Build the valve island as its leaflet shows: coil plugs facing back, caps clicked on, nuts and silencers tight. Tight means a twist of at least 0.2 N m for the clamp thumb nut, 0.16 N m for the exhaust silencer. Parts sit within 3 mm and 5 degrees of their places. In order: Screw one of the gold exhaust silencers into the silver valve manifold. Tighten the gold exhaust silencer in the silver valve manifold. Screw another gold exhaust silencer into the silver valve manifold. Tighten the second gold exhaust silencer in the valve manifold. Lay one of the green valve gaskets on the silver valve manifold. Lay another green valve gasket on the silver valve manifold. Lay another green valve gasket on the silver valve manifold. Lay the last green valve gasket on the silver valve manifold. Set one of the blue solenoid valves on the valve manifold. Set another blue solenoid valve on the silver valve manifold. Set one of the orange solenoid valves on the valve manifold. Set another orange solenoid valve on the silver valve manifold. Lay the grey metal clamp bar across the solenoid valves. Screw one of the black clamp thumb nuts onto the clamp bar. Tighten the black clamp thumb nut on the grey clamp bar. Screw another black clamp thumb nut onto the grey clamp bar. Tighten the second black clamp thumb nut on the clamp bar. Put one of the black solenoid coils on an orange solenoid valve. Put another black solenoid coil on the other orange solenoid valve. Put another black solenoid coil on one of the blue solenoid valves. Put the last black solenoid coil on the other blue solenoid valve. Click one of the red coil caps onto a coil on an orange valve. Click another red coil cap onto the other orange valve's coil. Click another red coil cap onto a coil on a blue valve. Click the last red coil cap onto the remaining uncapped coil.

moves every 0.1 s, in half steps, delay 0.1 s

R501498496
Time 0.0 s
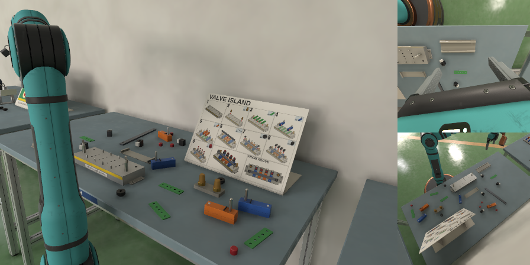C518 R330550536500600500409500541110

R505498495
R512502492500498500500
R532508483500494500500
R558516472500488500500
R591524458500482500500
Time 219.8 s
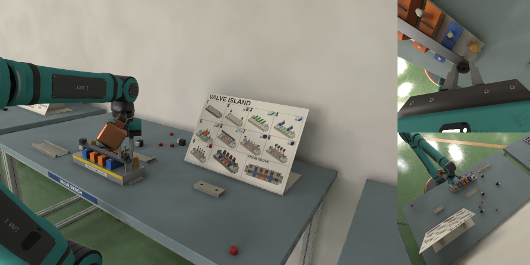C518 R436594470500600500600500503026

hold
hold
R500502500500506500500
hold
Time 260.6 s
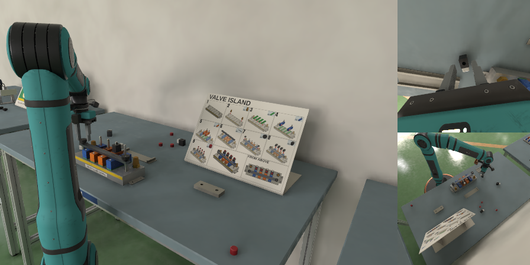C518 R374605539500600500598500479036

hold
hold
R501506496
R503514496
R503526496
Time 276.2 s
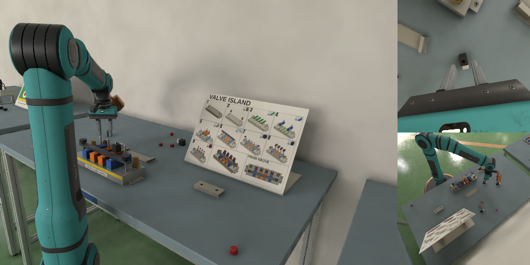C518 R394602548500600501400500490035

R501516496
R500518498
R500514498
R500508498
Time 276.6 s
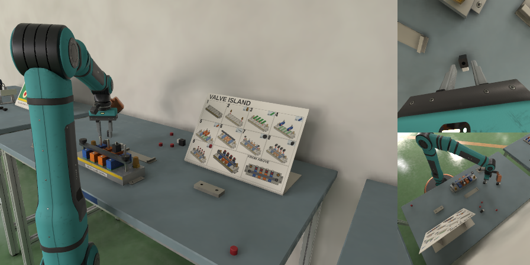C518 R394604548500600500401500490035

hold
hold
hold
R502506498
R502514498
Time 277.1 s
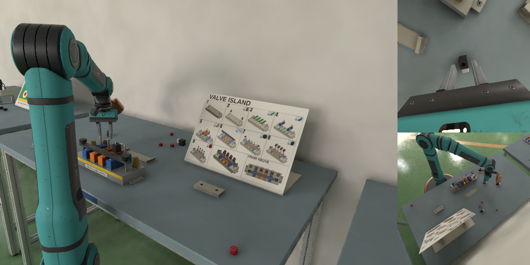C518 R394605548500600500401500490035

R502526498
R500532498
R500528498
R500518498
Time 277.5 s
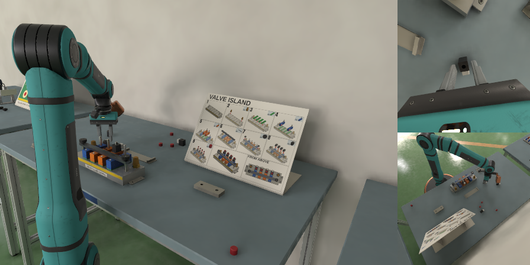C518 R394610548500600500401500490035

R500508498
hold
hold
R500498498500500500474
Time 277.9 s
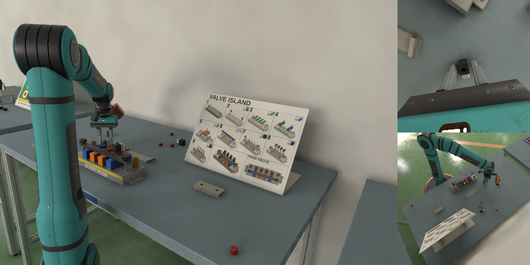C518 R394612548500600500401500490035

hold
hold
hold
hold
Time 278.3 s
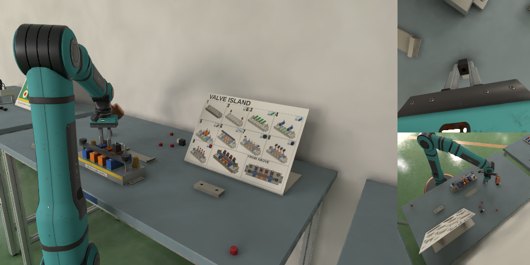C518 R394612548500600500401500490021

hold
R503486496500502500500
R504468491
R511434476500510500500
R518400455500518500500
R530374424500532500500
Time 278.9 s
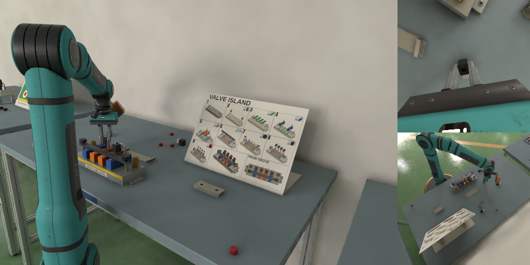C518 R395604545500600500400500494021

R541366396500544500500
R549374375500554500500
R553388365500560500500
R554420361498562500500
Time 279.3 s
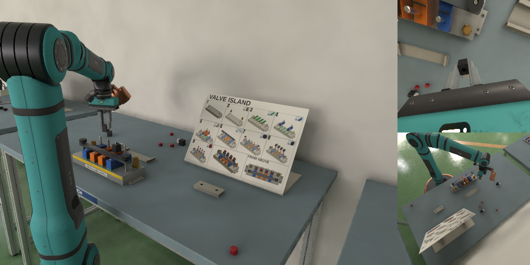C518 R402584528500600501402500521021

R553450363498562500500
R547478376498556500500
R540490393498548500500
R528496424498536500500
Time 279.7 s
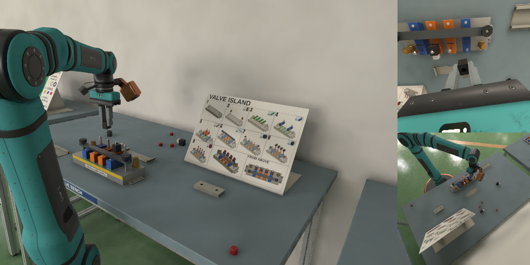C518 R410578508499600501414499551021

R519500451498524498500
R511502474
R504506487
R501520494500502500500
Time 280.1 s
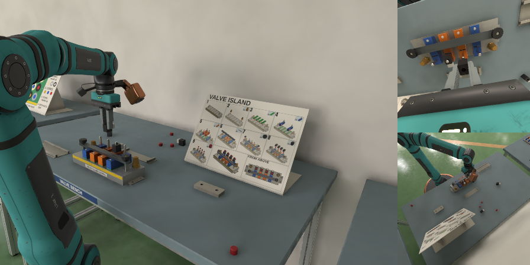C518 R412578502500600500420500559021

R498532498
R498534498
R498526498
R500514498
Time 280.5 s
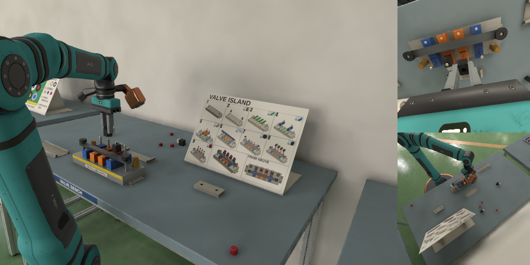C518 R412583502500600500420500560021

R500506498
hold
hold
hold
hold
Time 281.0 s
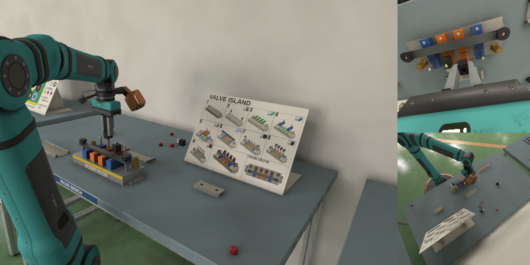C518 R413584502500600500420500560021

R498500498
R496502499
R496506499
R498510498
R498512498
R500512498
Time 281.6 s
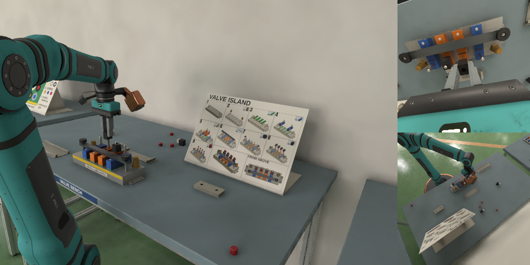C518 R412586502500600500420500560021

R498512498
R500514498
R498514498
R500514498
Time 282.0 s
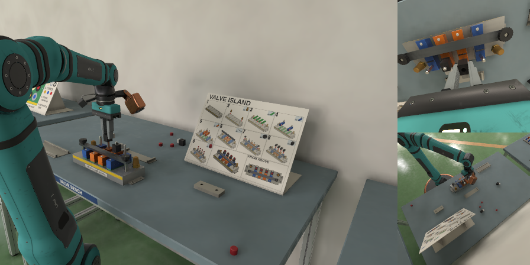C518 R412588502500600500420500560021

R498512498
R500512498
R498512498
R500512498
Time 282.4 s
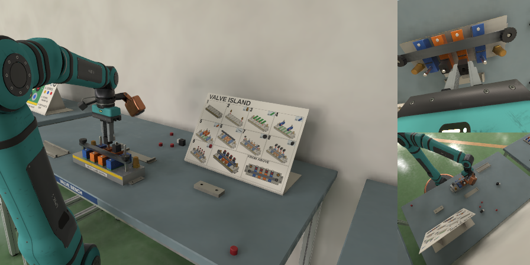C518 R412591502500600500420500560021

R498514498
R500514498
R498514498
R500512498
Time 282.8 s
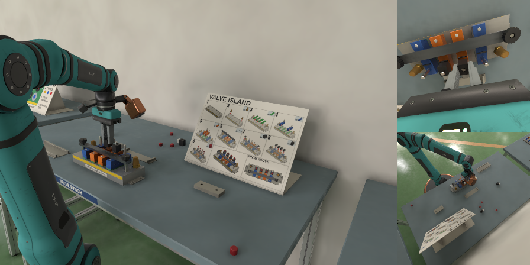C518 R412593502500600500420500560021

R498510498
R500508498
hold
hold
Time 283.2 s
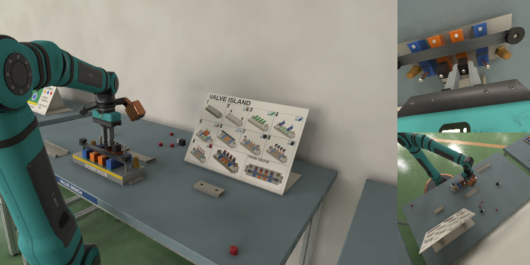C518 R412595502500600500420500560021

R498500498500500500510
R498496498500500500509
R498484498
R500466498
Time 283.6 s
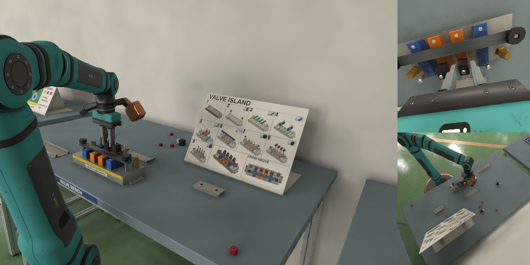C518 R412595502500600500420500560030

R500444498
R500428502
R496434509500496500500
R491454527500492498500
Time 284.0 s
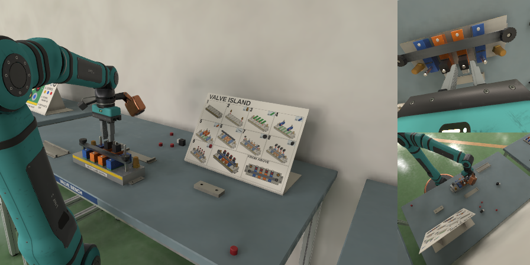C518 R412587502500600500420500560030

R481476560502482498500
R471490594505472497500
R460496627507462497500
R455498648509456496500
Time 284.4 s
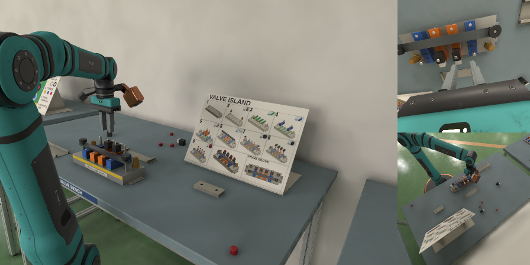C518 R409582512501600502414500551030

R453498658511456496500
R450498664511456498506
R449498666511456498500
R447500665510456500500
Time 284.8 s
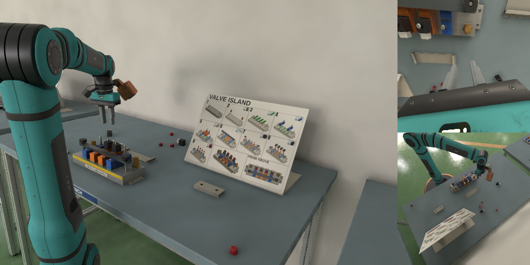C518 R402582537502600506404500528036

R449500666512458500500
R448500663512458500500
R451502658512462500500
R455510646510464500500
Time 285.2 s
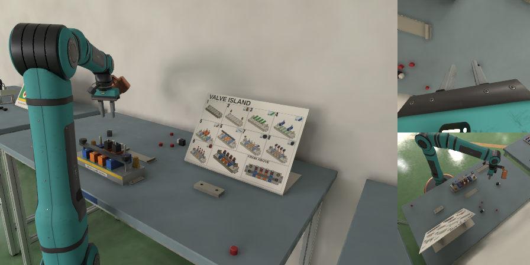C518 R394583564501599512400500505036

R464534619510470502500
R474562589508478501500
R484584554506486501500
R491594527
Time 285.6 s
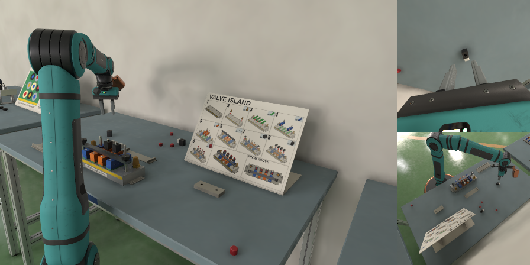C518 R388589583499599516401500489036

R496586509
R500570502
R502546498
R502526498
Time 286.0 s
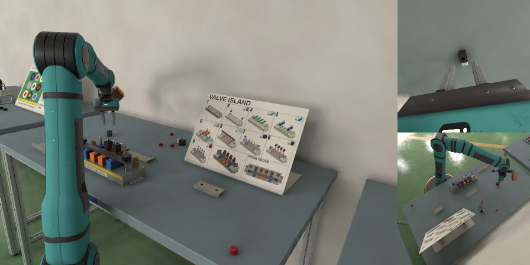C518 R387603585498599517401500487036

hold
R500502498
hold
R500498498
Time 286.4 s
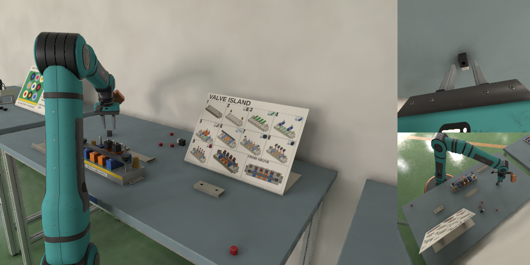C518 R388605585498599517401500487036

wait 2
R500504498
R500512498
R500524498
R501530496
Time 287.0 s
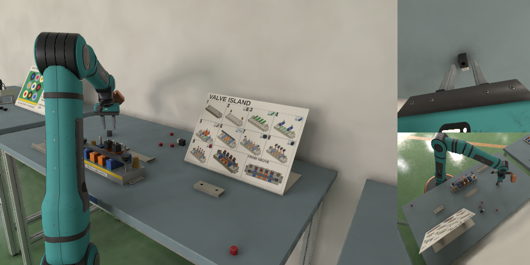C518 R387607586498599517401500487036

R503528496
R503518496
R502508498
R500502498
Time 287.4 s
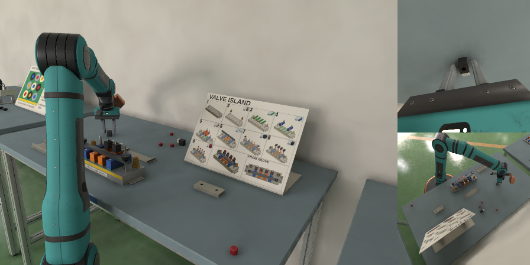C518 R388611585498599517401500487036

hold
R500498498500500500474
hold
hold
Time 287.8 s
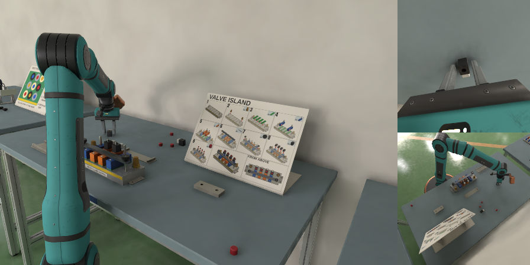C518 R388612585498599517401500487022

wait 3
R501484496
R502466490
R505432472500506500500
R511400449502514500500
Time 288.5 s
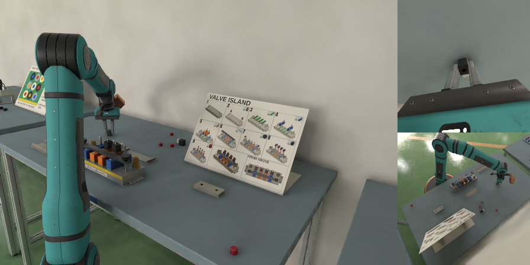C518 R388609585498599517401500487021

R517376416502524500500
R525366387500532500500
R529372363500538500500
R532388349498542500500
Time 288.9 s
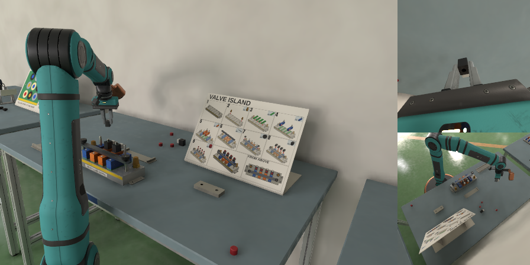C518 R390590572500598518400500500021

R533420343498544500500
R533450341498544500500
R535476344498544500500
R533490343498546500500
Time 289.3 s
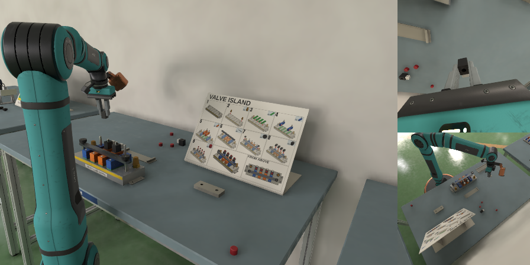C518 R395578548504598517403500524021

R533498343498546500500
R532500347500544500500
R529500363500540500500
R526498383500534500500
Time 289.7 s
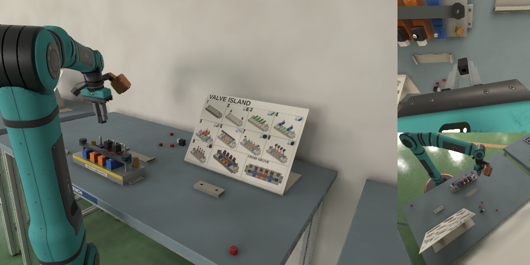C518 R400577523508598516412499547021

R517500416498524500500
R512500443498516500500
R505502470
R503506486
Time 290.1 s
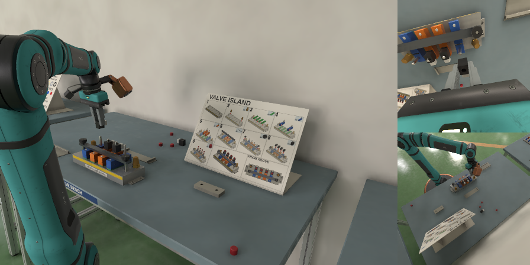C518 R403578510510598514419499559021

R499518494
R498532498
R498534498
R500526498
